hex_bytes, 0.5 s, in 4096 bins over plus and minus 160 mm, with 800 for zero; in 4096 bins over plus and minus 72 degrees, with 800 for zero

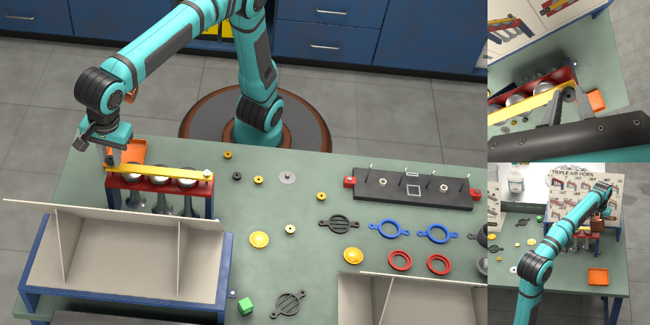R -259 1154 960, -1 100 0, -96 -1 27, 24. Camera 1374, 4 77 64, 100 -5 0

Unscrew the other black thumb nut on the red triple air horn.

7FF7FE7FC7FE8024C8DF8
